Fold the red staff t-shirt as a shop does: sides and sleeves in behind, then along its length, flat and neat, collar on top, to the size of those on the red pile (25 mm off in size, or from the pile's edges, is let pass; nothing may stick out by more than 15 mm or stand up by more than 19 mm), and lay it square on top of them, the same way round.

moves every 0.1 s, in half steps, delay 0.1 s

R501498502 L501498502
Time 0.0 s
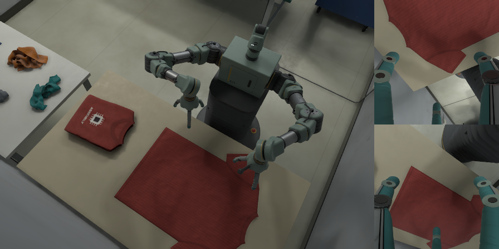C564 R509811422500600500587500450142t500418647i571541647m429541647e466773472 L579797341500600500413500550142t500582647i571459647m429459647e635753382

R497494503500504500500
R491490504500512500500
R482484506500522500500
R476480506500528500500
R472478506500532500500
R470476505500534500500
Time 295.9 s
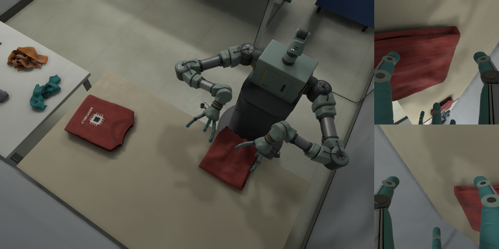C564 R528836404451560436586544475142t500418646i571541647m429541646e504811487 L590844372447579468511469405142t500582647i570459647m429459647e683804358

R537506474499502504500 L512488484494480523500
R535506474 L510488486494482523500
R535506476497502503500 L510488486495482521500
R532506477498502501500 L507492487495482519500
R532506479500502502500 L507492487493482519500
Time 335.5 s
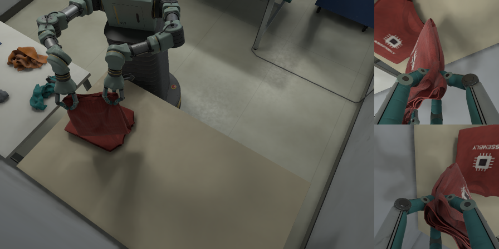C564 R369781412494591459578530554006t500488644i509507645m490502644e343742499 L418781419480589458591501459006t500511644i512495646m492495644e491734480

R481496510507484504500 L475496537507484504500
R481496510507484504500 L475498537507484504500
R482496508507482504500 L475496537507482504500
R482498508507482504500 L472496539507482504500
R482496508507482504500 L472496539507482504500
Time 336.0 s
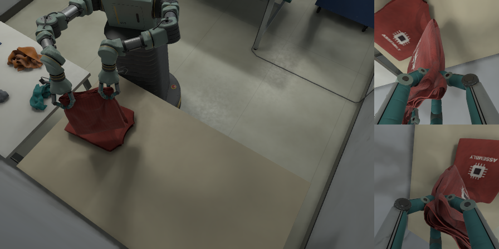C564 R365781413496593464570529566006t500488644i509507645m490502644e343743499 L412781427484590461596505472006t500511644i513495646m492495644e486730482

R481496510507482506500 L470498538507482504500
R483496510507482506500 L472496539507482504500
R485496511507482506500 L470498540507482504500
R485496511507482506500 L470496540507482506500
R486496509507482506500 L470496538507482506500
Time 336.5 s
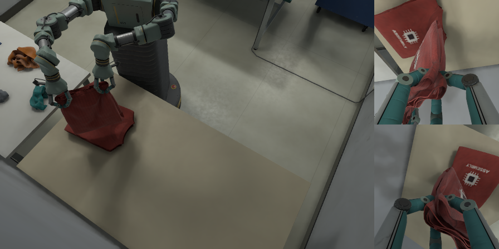C564 R360781414497595469557527577006t500488644i509507645m490502644e343744499 L404781436486592464599509487006t500511644i513495646m493495644e478725485

R486498509507482506500 L470496538507480506500e466484512
R486498509506482508500 L468496538507480506500
R487498511506480508500 L468496538506480508500
R487496511504480507500 L469498536506482508500
R489496512504480507500 L469498536506482508500
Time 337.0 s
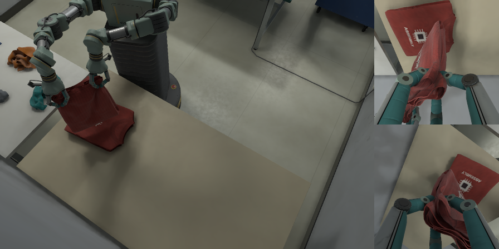C564 R357781415497596473545525585006t500488644i509507645m490502644e344744498 L398781443487593466599514501006t500511644i513495646m493495644e472722487

R489498512504482507500 L469498536507482506500
R489498512506482508500 L469496536506480508500
R489498510506482508500 L469498536506480508500
R491498510506480508500 L469496534504480507500
R493498511504480507500 L469498534504482507500
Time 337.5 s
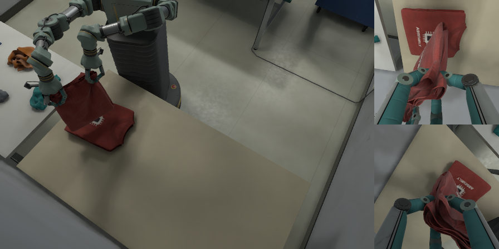C564 R354781417495597477531524592006t500488644i509507645m490502644e345744498 L390782450487594469597519516006t500511644i513496646m493495644e466719490

R493498513504482507500 L470498532504482507500
R493498513504482509500 L470500532504482507500
R493498513504482509500 L470498530504482507500
R495498511502482509500 L470498530504482509500
R495498513502484507500 L473498528504484509500
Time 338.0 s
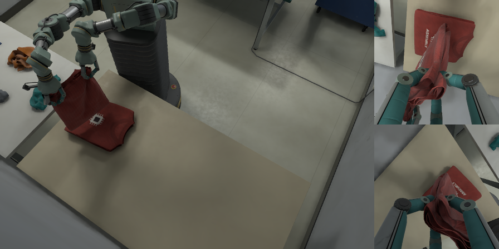C564 R351782418492598479515522597006t500488644i509507645m490502644e345745498 L382782457486595471592524532006t500511644i513496646m493495644e458717494

R497498514502484507500 L473498526504484509500
R497498514502484507500 L475498525502484507500
R497498512502484507500 L473498524502484507500
R498498510502484507500 L475498525502484507500
R497498512502486507500e502498499 L476498523502486507500e472498514
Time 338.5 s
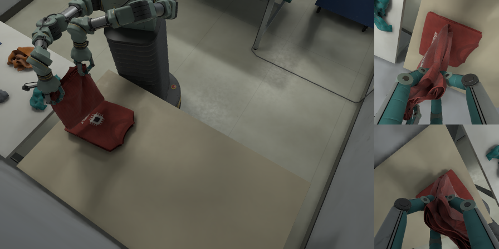C564 R350782420490597480503520598006t500488644i509508645m490502644e342745498 L376782462485594471586527543006t500511644i513496646m493495644e454716496

R499498512502486507500 L478498521502486507500
R499498512501486506500 L479498520501488506500
R500498510501486506500 L481498520501488506500
R500498510501488506500 L482498516501488506500e482512500
R502498509501490506500 L484498515501488506500e485516494
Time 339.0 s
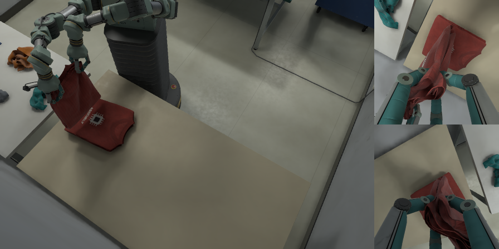C564 R349782421488597480491519598006t500488644i509508645m490502644e340745499 L370783466483594470580530552006t500511644i513496646m493495644e448714500

R502498509501492504500 L487498513501490504500e485518492
R502498507501494504500 L491496510
L496496507
hold
hold
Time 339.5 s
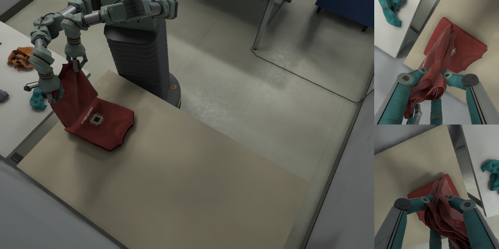C564 R348783422486597480486518597006t500488644i509508645m490502644e339745500 L367783468483594470577532556006t500511644i513496646m493495644e446715500

hold
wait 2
L506496501
R507496506 L508496502
hold
hold
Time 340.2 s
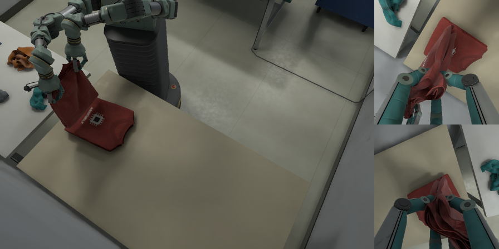C564 R348783422486597480486518597006t500488644i509508645m490502644e339745500 L368783468483594470577532556006t500511644i513496646m493495644e446715500

R503496503
hold
hold
R503496505
hold
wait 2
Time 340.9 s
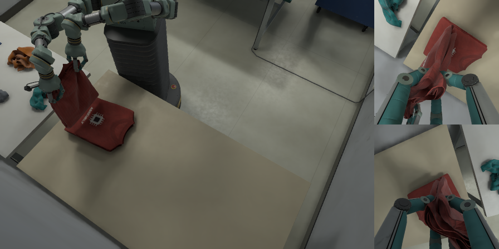C564 R349782422486597480486518597006t500488644i509508645m490502644e339745500 L368783468483594470577532556006t500511644i513496646m493495644e447715500

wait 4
R496496507 L497496505501500502500
R491498510 L490496508
R485498513 L485498511501500504500
R482498514 L483500512
R480498516500500502500 L480500514501500504500
R479500518 L480500516
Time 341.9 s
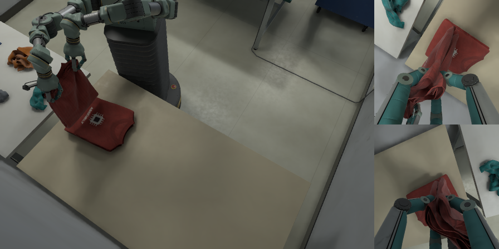C564 R346783423486597480486518597006t500488644i509508645m490502644e336745501 L365783469481594471576533556006t500511644i513496646m493495644e445716500

R479502518501500504500 L478500515501500504500
R477504517 L478502515e481522495
R478504515501500504500 L478504515501500504500e480528489
R478506515 L480506516e482528489
R480506516501502504500 L480508514501500504500
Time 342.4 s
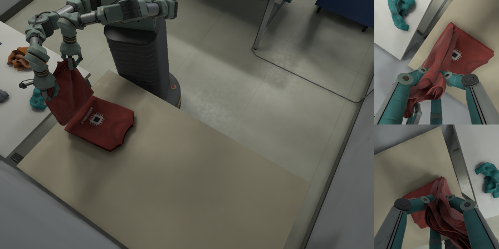C564 R340784427483597480485517597006t500488644i509508645m490502644e330746504 L359784472479594472575534556006t500511644i513496646m493495644e441720500

R482508514 L481506512501500504500
R482508514503500505500 L483508512
R485508513 L487508511501500504500
R487508511 L487510511
R489510510501500502500 L489512510501500504500
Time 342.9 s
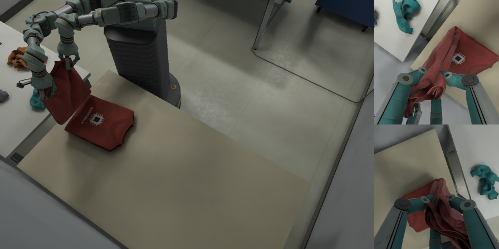C564 R335786429481596482485515598006t500488644i509508645m490502643e327747505 L355786474477593473574535557006t500511644i513496646m493495644e438722500

R492512508501500504500 L490514508
R492516508 L492516506501500502500
R494518507501500504500 L494518507501500502500
R494520507 L496520507501500504500
R497520505 L496520507
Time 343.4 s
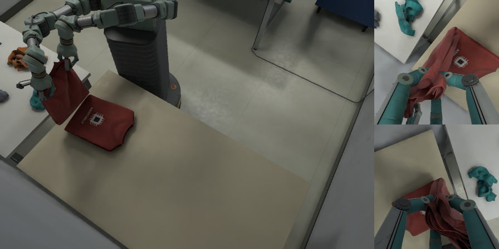C564 R333790430479596483485514598006t500488644i509508645m490502643e325750506 L352790475475593474574536557006t500511644i513496646m493495644e436724499

R499518506501500502500 L499520506501500502500
R499516504 L499516504501500502500
R501514504 L501514504
R501510502500500502500 L501508502
hold
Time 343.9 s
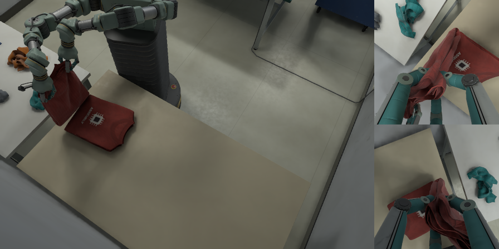C564 R331795431477596484485513598006t500488644i509508645m490502643e324752506 L351795476473593475573537557006t500511644i513496646m493495644e436726498

hold
hold
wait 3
R508496502 L510498500
R515498499 L515500497
R520500495 L522502495
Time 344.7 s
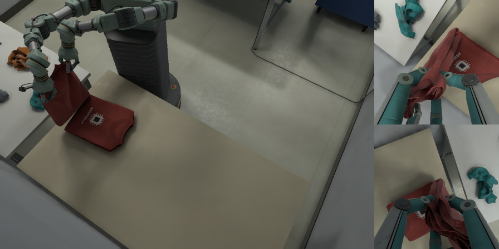C564 R332796430477596483485513598006t500488644i509508645m490502643e323753506 L351796476473593475573537557006t500511644i513496646m493495644e436727498

R524502494 L524504494
R525502492 L527504492
R527502492 L527504490
R527504492 L527506490
R527506492 L529506491
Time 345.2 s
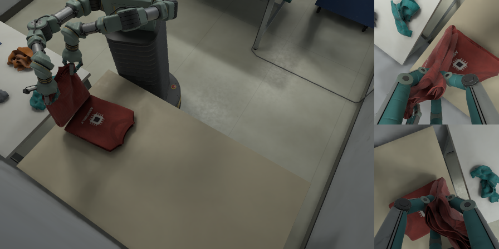C564 R336797428477596483485513598006t500488644i509508645m490502643e327753504 L356797473473593475573537557006t500511644i513496646m493495644e440726495

R529508493 L529508491
R529510491 L531510491
R531512491500500502500 L531512489500502502500
R531514491e531502481 L531514491
R531514491501500504500e536506480 L531516489
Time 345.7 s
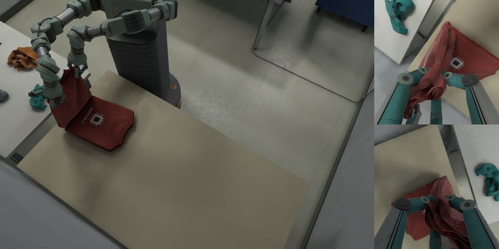C564 R342800426476596483485513598006t500488644i509508645m490502643e331755501 L362800471472593475573538557006t500511644i513496646m493495644e445726492

R531516491e536508480 L531518491501500502500
R533518492499500504500 L531518491
R531520491499500504500 L531518491501498504500
R533518492 L531520489
R531520493499500504500 L531520491501500502500
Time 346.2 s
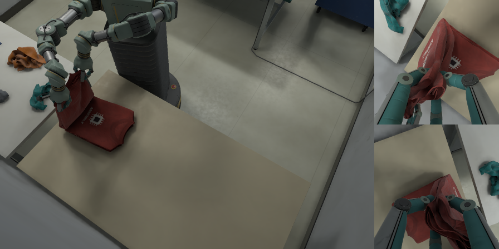C564 R349805422474595484484512598006t500488644i509508645m490502643e338756498 L369805468470592475572539557006t500511644i513496646m493495644e453728488

R531520493 L531520489501500502500e525514483
R529520493499500504500 L529520491
R529518493 L529520491
R529520493 L529520493500500502500
R526520494500500502500 L529520493
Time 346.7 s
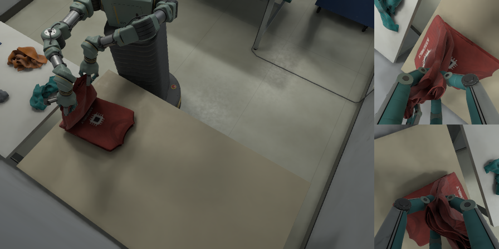C564 R355810420472595484484512598006t500488644i509508645m490502643e343759495 L374810465469592476572539558006t500511644i513496646m493495644e457730486

R526520494 L526520494499500504500
R526518494 L524520494
R524518494500500502500 L524520494
R522518495 L522518493500500502500
R519518496499500504500 L522518495
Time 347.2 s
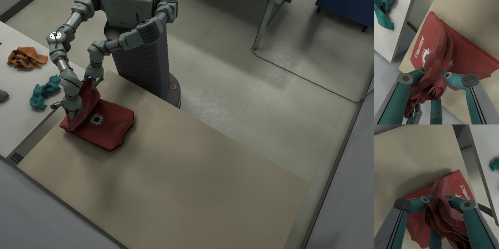C564 R360815418471594484484512598006t500488644i509508645m490502643e348762493 L379815463468591476571540558006t500511644i513496646m493495644e462732483

R519516498 L517516496500500502500
R517514498 L517516496
R515512497 L515514497500500502500
R513510499 L515512497
R510506500
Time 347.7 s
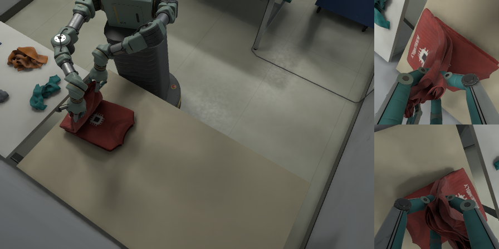C564 R363819416469594483484512598006t500488644i509508645m490502643e353764492 L383819462467591475571541557006t500511644i513496646m493495644e466735481

hold
hold
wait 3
R499496504
R499496506 L500498502
hold
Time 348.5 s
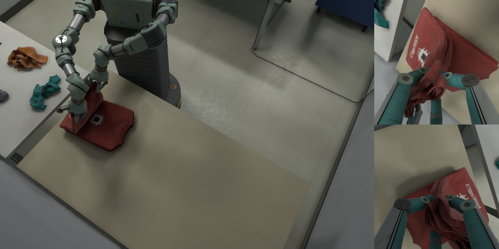C564 R364820416470594483484512598006t500488644i509508645m490502643e354765491 L383820461466591475571542557006t500511644i513496646m493495644e467736481

hold
L501496504
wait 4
R501496504
R499496506 L499498504 B500501500
R496496507 L497498505 B501502500
R491496510 L494498509 B502504501
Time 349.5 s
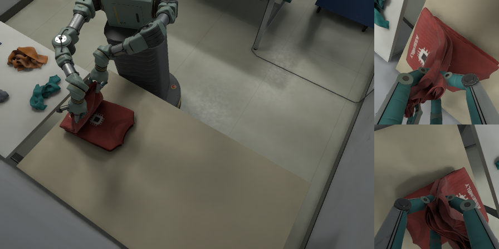C564 R364820416470594483484512598006t500488644i509508645m490502643e353765491 L383820462467591475571542557006t500511644i513496646m493495644e466736481

R489496512 L491496510 B503506501
R486498515 L487496513 B504507501
R484496517 L484496515 B504508501
R479496520 L479498518 B505509502
R474496521 L477498519 B505511502
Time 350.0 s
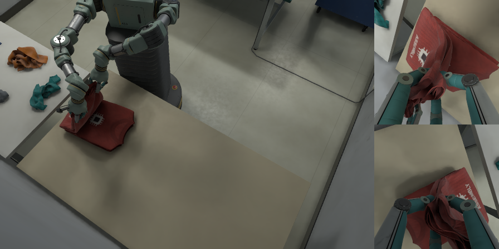C564 R364820416470594483484512598006t500488644i509508645m490502643e351765491 L383820461467591475570542558006t500511644i513496646m493495644e466736479

R474496522 L474496522 B506512502
R472498524 L474496522500502502500 B506513502
R469496525501502502500 L472496524 B507513502
R467496527 L469498525 B507514503
R467496527 L467498525 B508515503
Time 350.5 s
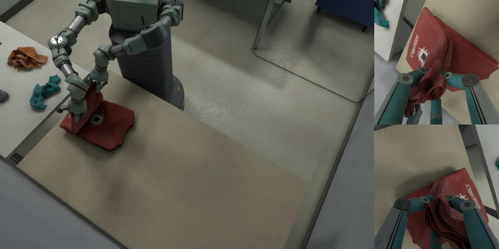C564 R364820416469594483483512598006t500488644i509508645m490502643e349765489 L383820461466591475570542558006t500511644i513496646m493495644e467736477

R464498528 L467496527 B508516503
R464496528 L467496527500502500500 B508516502
R464496530500502500500 L466496529 B507516502
R462496530e465496518 L464496528 B508516503
R462496530 L464496528 B508516503
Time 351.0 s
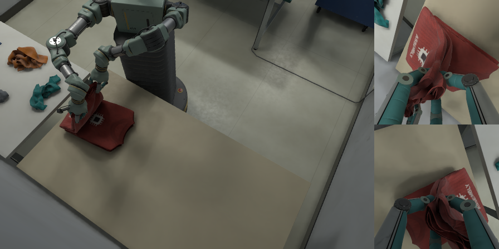C564 R364820416469594483483512598006t500488644i509508645m490502643e347764488 L384820461466591475570542558006t500511644i513496646m493495644e467736475

R464496528 L465496526 B508515503
R465496526500502500500 L467498525 B507515502
R467496527 L469498527 B507514502
R467496525 L469496525500502500500 B507514502
R471496526 L472496524 B507513503
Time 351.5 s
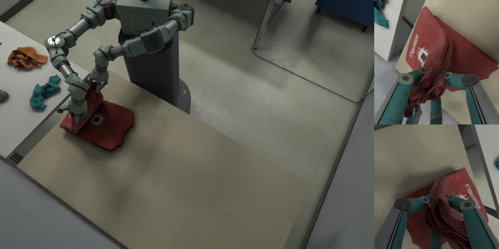C564 R364820416469594483483512598006t500488644i509508645m490502643e346763487 L383820461467591475570542558006t500511644i513496646m493495644e467736474

R472496522 L474496522 B506512502
R476496521 L479498520 B505511502
R477496519 L479498520 B505510502
R479496518 L482496516500502502500 B504509502
R485496513500502500500 L485496513 B504507501
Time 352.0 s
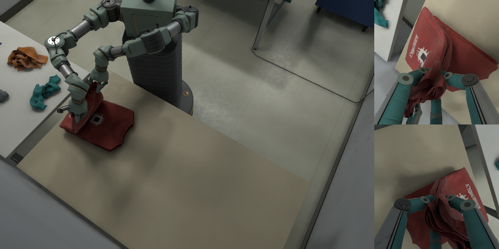C564 R364820416469594483483512598006t500488644i509508645m490502643e346764487 L384820461467591475570541558006t500511644i513496646m493495644e467737473

R489496512 L489496512 B503505501
R491496510 L491498510 B502504500
L494498507 B501503500
R499496506 L499496506
hold
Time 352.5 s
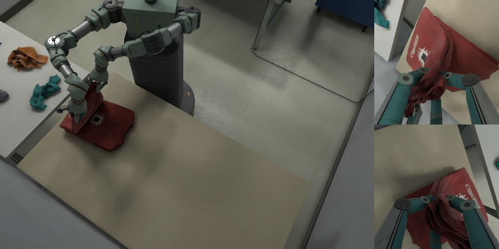C564 R364820416469594483484512598006t500488644i509508645m490502643e347764488 L383820461466591476570542558006t500511644i513496646m493495644e468738472

hold
hold
hold
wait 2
R508500500501500502500 L508500502
R513506499 L513504499501500502500
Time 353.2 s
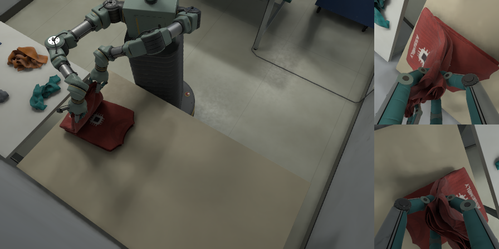C564 R364820416469594483483512598006t500488644i509508645m490502643e347764487 L383820461466591475570542558006t500511644i513496646m493495644e468738472

R517510496503498505500 L517510496503500503500
R520512495503500505500 L522512495505500503500
R520512493503500505500 L522514493505500503500
R522514493503500505500 L522516493505500505500
R522516493505500505500 L524516494505500505500
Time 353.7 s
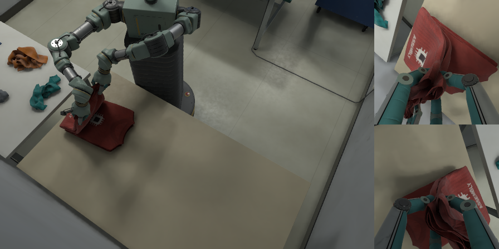C564 R367823415467593486483509598006t500488644i509508645m490502643e350765484 L386823460464591478569542559006t500511644i513496646m493495644e471739470

R524518494505500505500 L524518494505500505500
R525520492505502505500 L527520492505500505500
R527520492504500507500 L527522492505502505500
R527520492504500507500 L527522492505502505500
R527522492504500507500 L527522492505502505500
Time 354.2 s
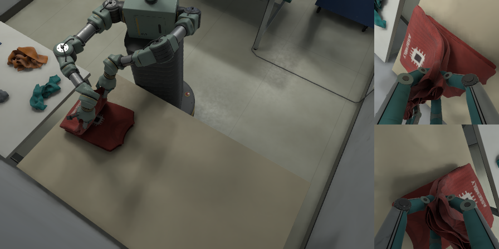C564 R372828413462592489483504598006t500488644i509508645m490502643e357767480 L391828458460590482568542560006t500510644i513496646m493495644e477743465

R527524492505502505500 L529524491504500507500
R527526492505502505500 L529526491506500508500
R529524493503500505500 L529526491504500507500
R527524492502500507500 L527526492505502505500
R527526492502500507500 L527526492505502505500
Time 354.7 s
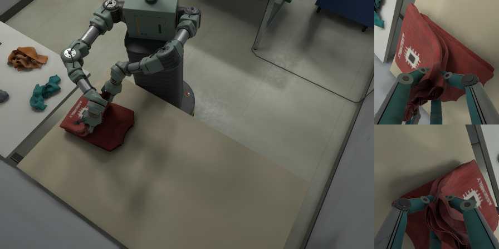C564 R377834410458591493484500599006t500488644i509508645m490502643e365770475 L397834455456589486566543561006t500510644i514496646m493495644e485749461

R527528492504500507500 L527528492505502505500
R527526492504500507500 L527528492505500505500
R527526492504500507500 L527528492505500505500
R524528494502500507500 L525528492504500507500
R524528494503500505500 L524528494504502507500
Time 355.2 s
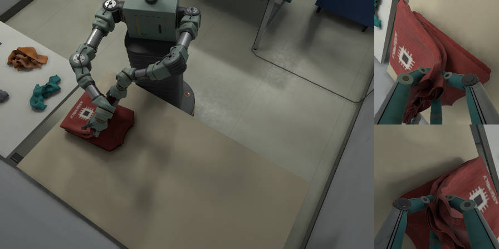C564 R383841408454589496484496599006t500488644i509508645m490502643e374775471 L402841453452587490565543563006t500510644i514496646m493495644e492756457

R524526494503500505500 L522528493
R524526495503500505500 L522528495503500505500
R520524495502502507500 L522526495503500505500
R519524496 L522526495505500505500
R519522496501500504500 L520524495
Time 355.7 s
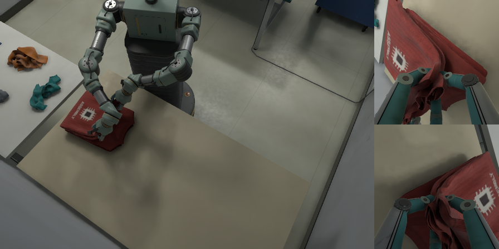C564 R387847406450587499485493599006t500488644i509508645m490502643e384780469 L406847451449585492564544563006t500510644i514496646m493495644e499764455

R517522498501500504500 L517524496503500505500
R515520499 L515520497
R515518499501500504500 L515520497501500504500
R513514499 L513516497501502502500
R512514501501500502500 L513514499
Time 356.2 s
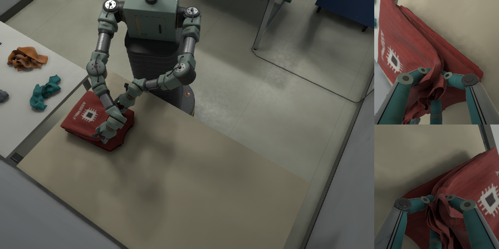C564 R390853404448585500485491599006t500488644i509508645m490502644e392785468 L410853450446584494563545564006t500510644i514496646m493495644e503770454

R508508502 L508508500
hold
hold
hold
hold
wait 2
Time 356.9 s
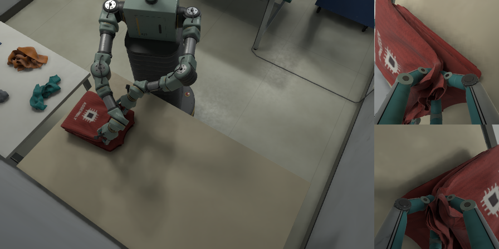C564 R391855404447585500486491599006t500488644i509508645m490502644e397787468 L411855449446584495563544564006t500510644i514496646m493495644e505772454

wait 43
R503500505500500502500 L503500505501500502500
R505502505 L505504503
R507506506501498504500 L507508504501500504500
R505504503m516495491 L508508502t500490495
R505504505t500507496i490491493m511497494 Lt500494497i485505492m509506494
R503498505t500498500i501498499m501504500 L506500501t500503501i495499498m498500500
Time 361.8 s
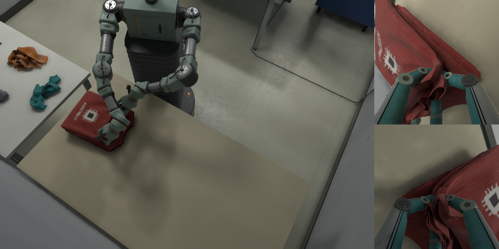C564 R392856404445584500485490598006t500488644i509508645m490502644e399788468 L411856449444583496562545564006t500510644i514496646m493495644e506774454

R505496505t500492503i508502502m493508503 Lt500509502i503495500m490496502
Rt500491503i509503502m492509503 L505496503t500509503i503495501m490495503
R503496503499500498500t500490502i510504502m490510503 L503496503500500498500t500511502i507493501m488493502
R503496505t500495500m494505501 L504496501t500506501i505496500m493496501
R503496505t500496500i505502500m495503500 L504496501t500505500i505497500m495497500
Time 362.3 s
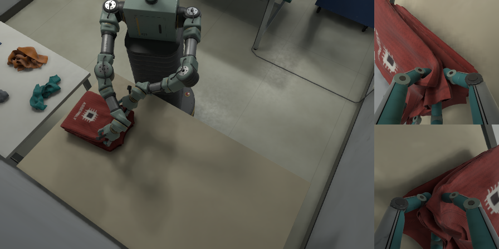C564 R393856403446584500485490598025t500479647i518511647m482510646e401788468 L412856449444583496562545564024t500521647i517490647m483490647e507774454

R503494505t500498500
R503494505t500496500i503502500m496501500 L505496503498500500500t500504500i504498500m497498500
R503494505m497501500 Lt500504500i504498500m497498500
R505494505499500498500t500496500i503502500m497502500 L506498501499500498500t500504500i504498500m496498500
R507494504t500497500i503502500m497502500 L506498501499498496500t500503500i503498500m497498500
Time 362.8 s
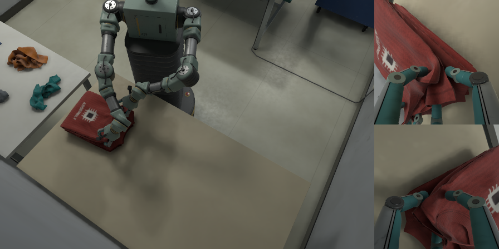C564 R394856403446584500485490598039t500473647i524514647m476514647e401788468 L413856449445583495562545564039t500528647i524486647m476486647e507773454

R507496504497500495500t500496500i504502500m497502500 L508498500t500503500i503498500m497498500
R507496504 L508496502497500495500t500504500i503498500m497498500
R505496503497500495500t500496500i503502500m497502500 L510496500t500504500i503498500m497498500
R507494504499500496500i503502500m497502500 L508496500497500495500t500503500i503498500m497498500
R507494504499500496500t500496500i503502500m496502500 L509498498499500496500t500503500i503498500m497498500
